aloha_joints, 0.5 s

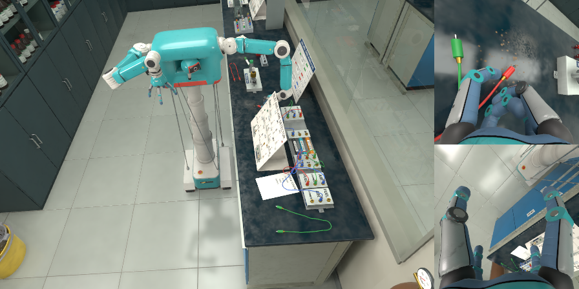R joints 86 40 -46 102 99 -115 -8, 401 -120 1290, 0 0 -100, 0 100 0, 126, tips 0 -73 123, 72 0 123, 0 72 123, -72 0 123. L joints 28 89 -100 88 147 -57 17, 94 492 889, -37 -61 -70, -36 -60 72, 0, tips 0 -17 96, 20 0 123, 0 17 68, -20 0 123. Torso joints 615. Base. Camera 1650 225 2226, -67 -4 -74, 3 100 -8
[0.496, 1.552, -1.752, 1.528, 2.561, -0.988, 0.290, 0.00, 0.000, -0.017, 0.096, 0.020, 0.000, 0.123, 0.000, 0.017, 0.068, -0.020, 0.000, 0.123, 1.499, 0.694, -0.808, 1.788, 1.730, -2.005, -0.133, 1.00, 0.000, -0.073, 0.123, 0.072, 0.000, 0.123, 0.000, 0.072, 0.123, -0.072, 0.000, 0.123, 0.615, 0.000, 0.000, 0.000]

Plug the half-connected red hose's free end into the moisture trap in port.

[0.473, 1.524, -1.754, 1.526, 2.544, -0.953, 0.276, 0.00, 0.000, -0.023, 0.085, 0.020, 0.000, 0.123, 0.000, 0.018, 0.079, -0.020, 0.000, 0.123, 1.499, 0.694, -0.808, 1.788, 1.730, -2.005, -0.133, 1.00, 0.000, -0.073, 0.123, 0.072, 0.000, 0.123, 0.000, 0.072, 0.123, -0.072, 0.000, 0.123, 0.615, 0.000, 0.000, 0.000]
